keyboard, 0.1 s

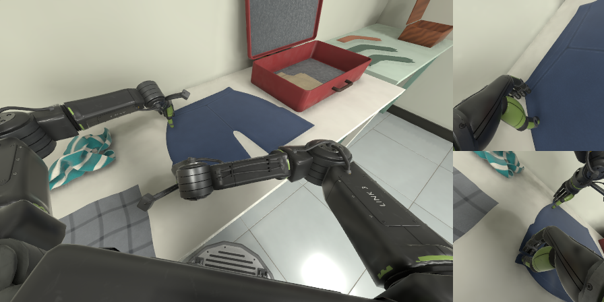R -130 482 234, -1 100 0, -51 0 86, 6, tips 15 38 124, 21 59 125, 4 59 125, -13 53 122, -27 55 109. L -241 470 548, -1 100 3, 23 3 -97, 57, tips 14 -11 124, 21 -82 126, 4 -83 125, -13 -83 122, -28 -85 110. Base. Head 9 52. Camera 498, 0 79 62, 100 0 0

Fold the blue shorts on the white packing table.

L> f3 s5 e2
